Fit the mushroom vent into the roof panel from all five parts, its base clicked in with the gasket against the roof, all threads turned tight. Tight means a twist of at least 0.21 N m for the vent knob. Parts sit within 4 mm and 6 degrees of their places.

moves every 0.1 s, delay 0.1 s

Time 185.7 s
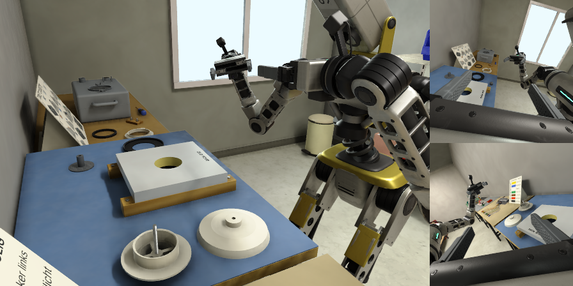C521 R516541512495507400403523507110e553601568 L537522413459507591591501541110e606573372

hold
R500497500 L500498500
R500491500e500491500 L500491500e500491500
R500483500e501483499 L500483500e500483500
R500477500e500478500 L501477500e500477500
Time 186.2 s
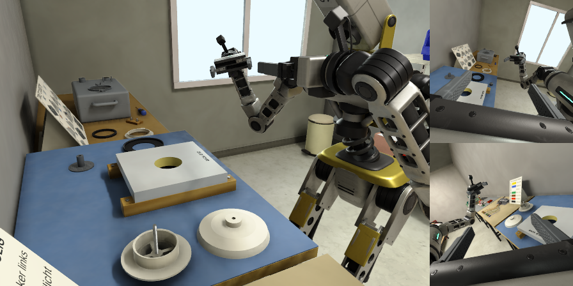C521 R516537512495507400403523507110e552597568 L537518413459507591591501541110e605569372

R500474500e497475502 L500474500e499475499
R500475500e498476502 L500475500e499476499
R500478500e500479500 L500478500e500478500
R500479500e500479500 L500479500e500479500
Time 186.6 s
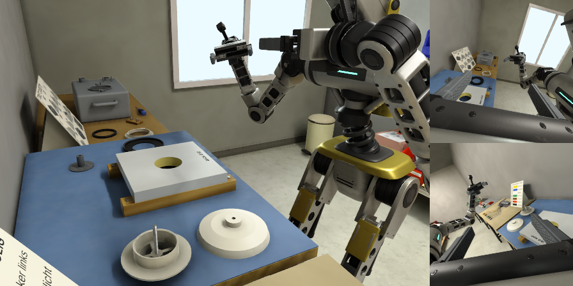C521 R516526512495507400403523507110e551587569 L537507413459507591591501541110e605559372

R500479500e500479500 L500479500e500479500
R500483500e503482498 L500483500e501482501
R500491500e505488496 L500490500e502488501
hold
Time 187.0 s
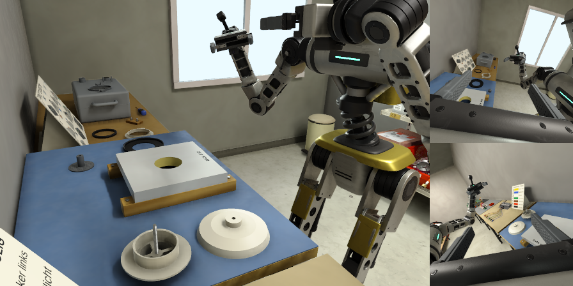C521 R516519512495507400403523507110e552579568 L537500413459507591591501541110e605551372

R500500500
hold
hold
hold
B505500496
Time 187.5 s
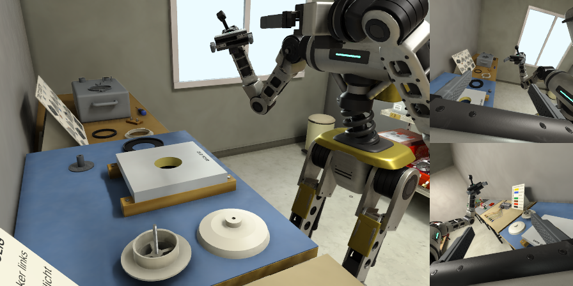C521 R516519512495507400403523507110e553579568 L537500413459507591591501541110e606551372

B518500487
B534499476
B543499470
B542499471
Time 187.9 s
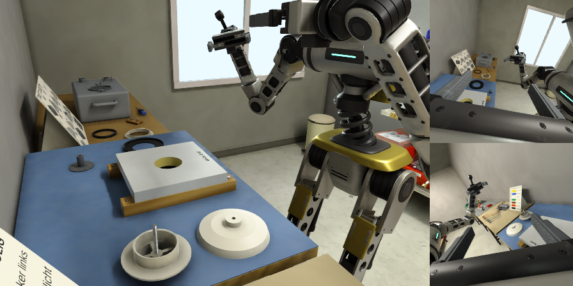C521 R507519512489507401404523513110e547579565 L522500411465507593593501535110e589551366

B531499479
B514500490
hold
hold
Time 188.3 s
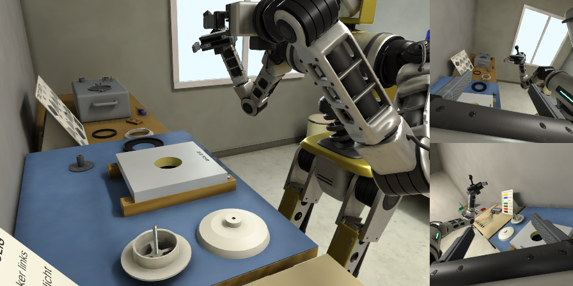C521 R501519511485507401404523516110e544579563 L512500410469507595595501531110e577551363

hold
hold
hold
hold
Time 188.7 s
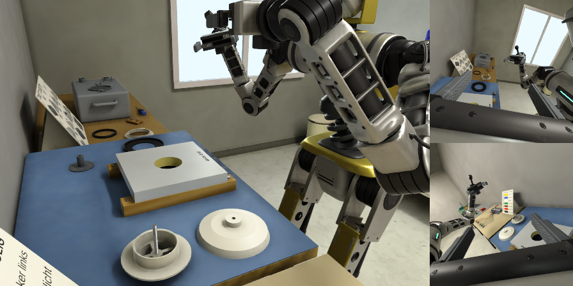C521 R502519511485507401404523516110e544579563 L513500411468507595595501532110e577551363

hold
hold
R493507502502502499460 L498505498499498499500
R485516505505505498460 L495511496498496498500
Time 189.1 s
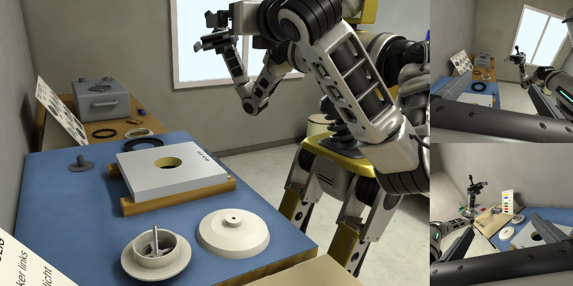C521 R501520512484508402404524518101e544579563 L513501410467508594595501533110e578551363

R474529508508508497460 L489520492497492496500
R466538511511510496460 L485529488496489494500
R461543513512512495461 L482537485495486493500
R460544514513513494500 L480541483494484493500
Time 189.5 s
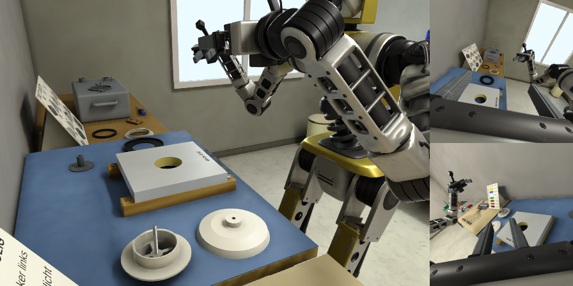C521 R487535516471523407410525534022e548579564 L507513406454516588588495547110e583554361

R460544514513513494500 L480542482493483492500
R460544514514513495500 L480543482493483491500
R460544515514513495500 L480543482494483492500
R460544515513513495500 L480542481494483492500
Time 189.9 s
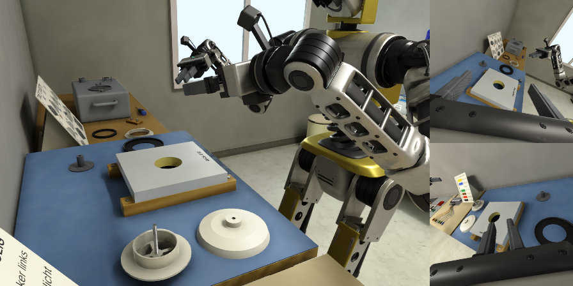C521 R468557523457546422421523557022e548577567 L497534397435532569570491570110e591557359

R460544515513513495500 L481542481494483492500
R461544515513513495500 L481542481494484491500
R461543516513513495500 L481543481493484491500
R461543516513513495500 L481543480493483492500e500506504
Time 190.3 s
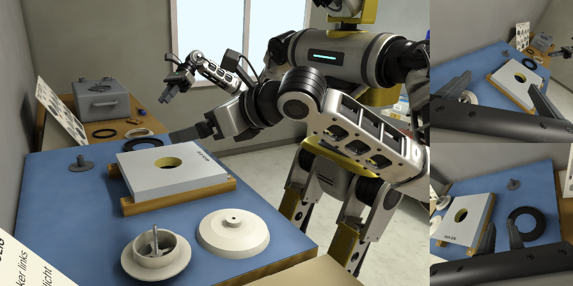C521 R454574528449561439433517572022e545575569 L490550390427545551553490584110e594559359

R461543516513513495500 L483543481494483492500
R462543515513513496500 L483542481494483492500
R465542515512513496500e478497494 L483542481493483492500
R469538514511512496500e478499491 L484542482493484492500
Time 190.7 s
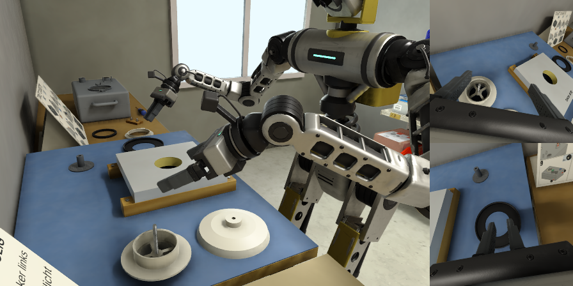C521 R438593535445574461449507586022e536572568 L482568381423558527529494595110e592562362

R477528510509509497500 L487538483494485492500
R486518506506506498500 L489532486495487494500
R494508502 L493523491497491496500
R498502500 L496515495498494497500
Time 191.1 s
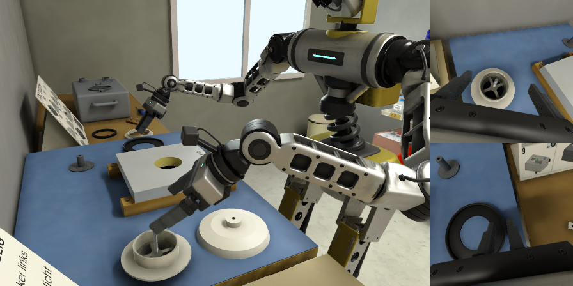C521 R431602538445579473457500590022e531572566 L477582376425566509511499599110e588564365

hold
L500501499
hold
hold
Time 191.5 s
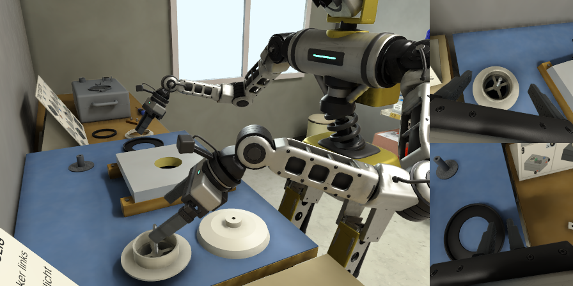C521 R431602538445579473457500590022e531572566 L477584375426567506508500600110e588564365

R499503500
R498508499
R497512499
R496513499
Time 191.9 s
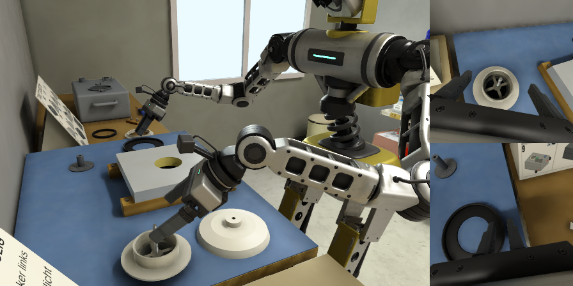C521 R430605538445579473457500590022e531572565 L477584375426567506508500600110e588564365

R497510499
R498506499
hold
R500501500
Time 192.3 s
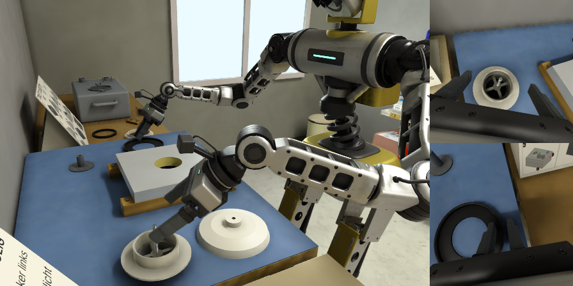C521 R429608537445579473457500590022e530573564 L477584375426567506508500600110e588564365

R501500500500500501478
hold
R500500500
hold
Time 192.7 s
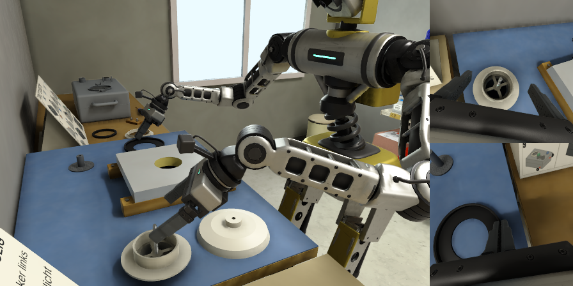C521 R430608537444578473457500590003e531573564 L477584375426567506508500600110e588564365

hold
hold
R500496500
R500490500
R500477500
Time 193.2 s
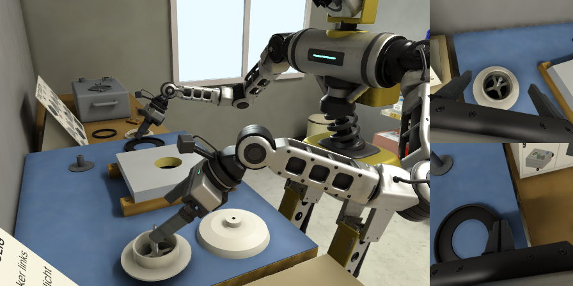C521 R429607537444579473457500590003e531573565 L477584375426567506508500600110e588564365

R500464499500499500500
R501452496500497499500e489485508
R503447492500495499500e487483507
R506447485500493500500e487483507
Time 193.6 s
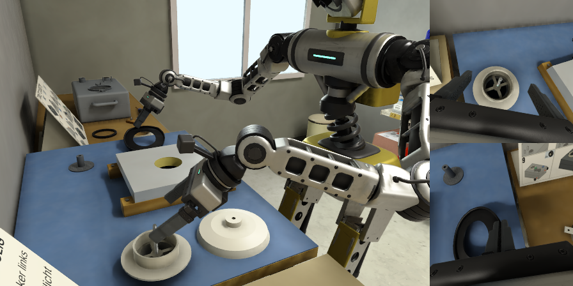C521 R430590536445579472454500589003e526567568 L477584375426567506508500600110e588564365

R510451477500492500500
R514458468500492500500
R517465461500492500500
R519473455499492500500
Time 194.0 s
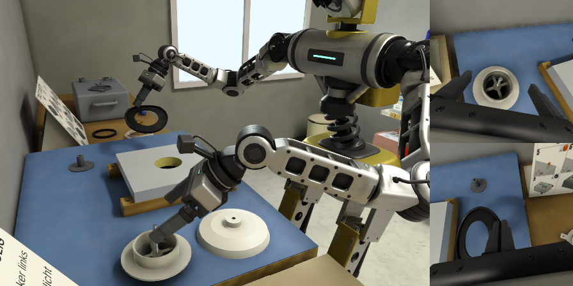C521 R435570525449579466445499583003e521560569 L477584375426567506508500600110e588565365

R520479452499492500500e485496490
R522485449499491500500
R523490447499491500500
R523494447500492500500
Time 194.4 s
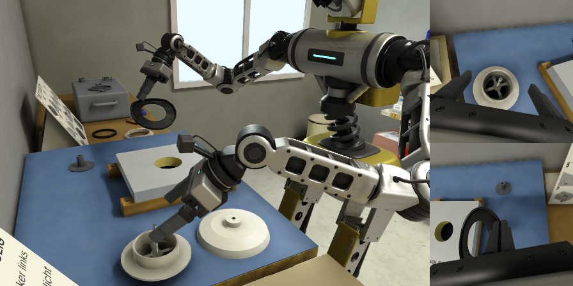C521 R444562504453579460435500576003e514559565 L477584375426567506508500600110e588564365

R523496447500492500500e482505476
R523497447499491499500e482508471
R523498447499491499500e483508468
R523500448500492500500e484508466
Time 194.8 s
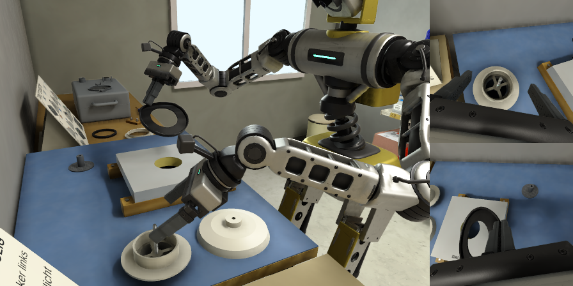C521 R454560481459579454426500567003e506561553 L477584375426567506508500600110e588564365

R522502449500492500500
R517508458499493500500
R510516469499495500500
R499527487500497500500
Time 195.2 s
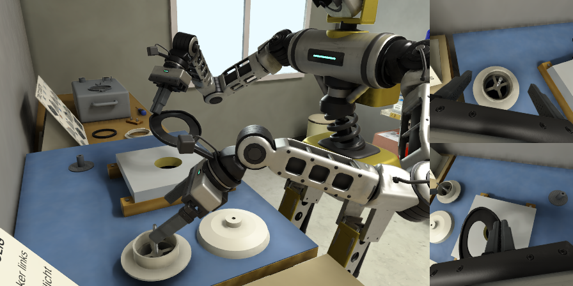C521 R462562461464579450419500559003e503564541 L477584375426567506508500600110e588565365

R490535501500498500500
R485538510
R485537511
R487534509
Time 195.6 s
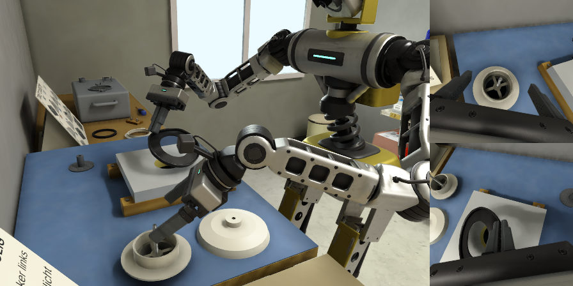C521 R458577461465579449418500557003e508568546 L477584375426567506508500600110e588564365

R490531507e512509506
R493525506
R495518504
R497511502
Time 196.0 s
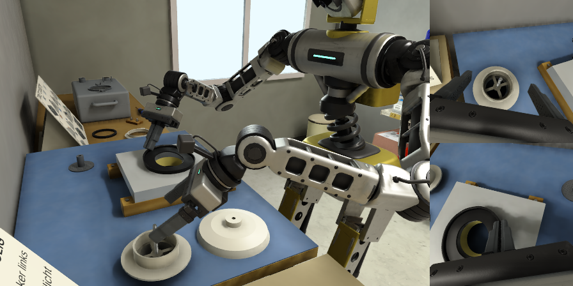C521 R454590464465579449418500557003e512571548 L477584375426567506508500600110e588564365

R499506501
R500503501
hold
R500500500
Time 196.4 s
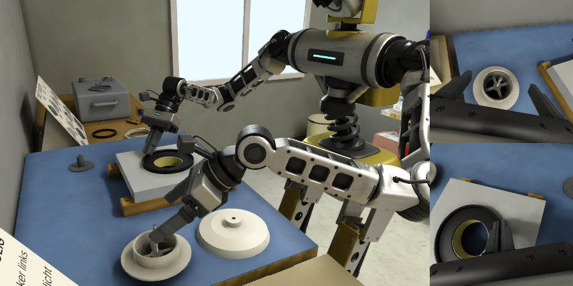C521 R453592465465579449418500557003e513572548 L477584375426567506508500600110e588564365

hold
R500500500500500500518
hold
hold
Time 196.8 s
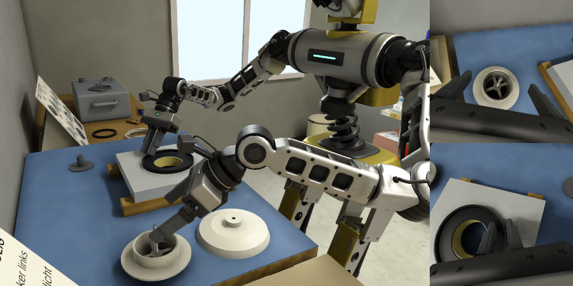C521 R453592465465579449418500557021e513572548 L477584375426567506508500600110e588564365

hold
R500499500 L500501500
R498495500500501500500 L498506500
R493491502500502501500 L496514500
R481487506499505501500 L493525501
R467486510498509502500 L492532501
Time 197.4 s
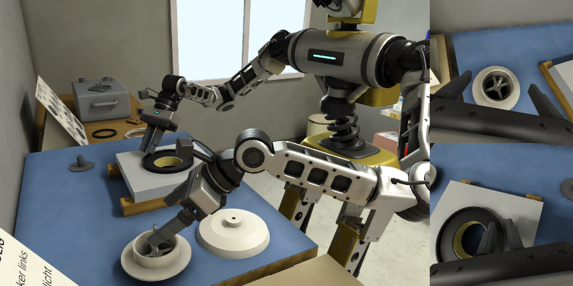C521 R451589465463578450419500559021e511570548 L476588375426567506508500600110e587566367

R455491513497512503500 L492532501
R447497516497513504523 L493527500
R444501517497514504500 L495518501
R444505517497514504500 L497509500499500500468
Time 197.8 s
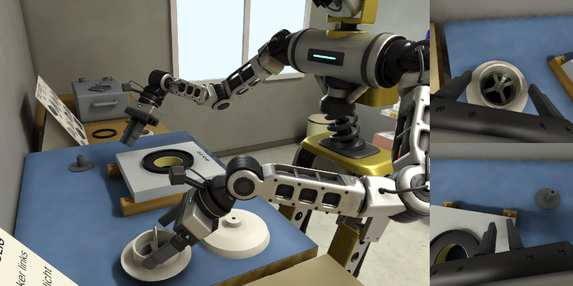C521 R431586471452575454431499572043e507568543 L473600375426567506508500600110e585569371

R444508517497514504500 L499503500
R445511517497514504500
R452515515497513504500
R460519513498512504500
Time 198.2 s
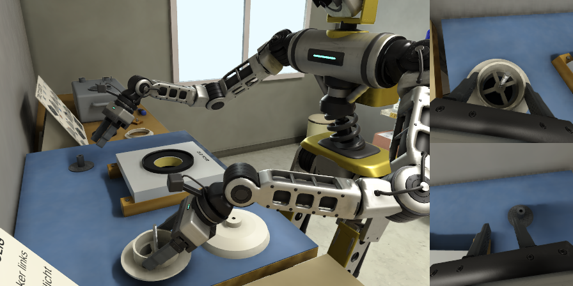C521 R408590478440570462447500585044e501566534 L472602375426567506508501600085e585569371

R473517509499509503500 L500501500500500500493
R486512504499506502500 L500501500500500500504
R495506501
R498503500
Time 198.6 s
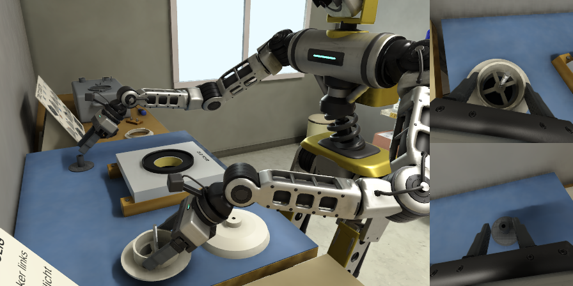C521 R398596482433567468457500590044e500565529 L472602375426567506508500600085e585569371

hold
R500500500
hold
hold
hold
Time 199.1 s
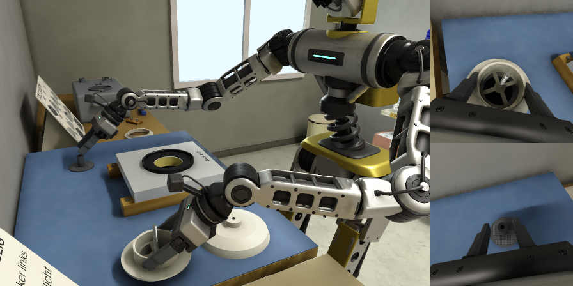C521 R398597482433567468457500590044e500565529 L472602375426567506508500600085e585569371

L500497500
L500492502
L499481509500502500500
L498473519500505500500
L498471533500507500500
